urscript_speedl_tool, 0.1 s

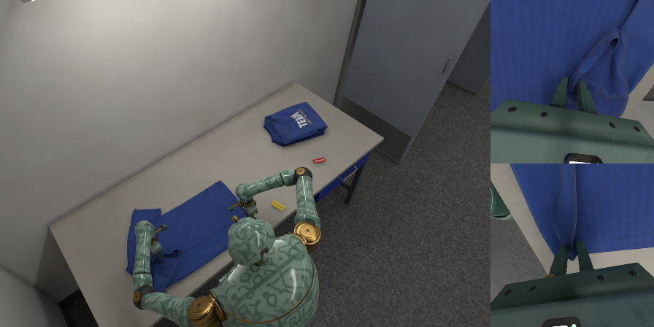R -13 1511 861, 12 98 -13, -59 18 79, 19. L -462 1507 659, 11 98 -13, 60 -17 -78, 19. Base. Camera 2342, -2 77 63, 100 3 0

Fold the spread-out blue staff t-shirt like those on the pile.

speedl(in_tool([0.002, 0.027, -0.008, 0.00, 0.00, 0.00]), a=5) # right
rq_move(192) # right
speedl(in_tool([0.001, -0.027, -0.006, 0.06, 0.00, -0.01]), a=5) # left
rq_move(192) # left
set_base([0.000, 0.000, 0.00])
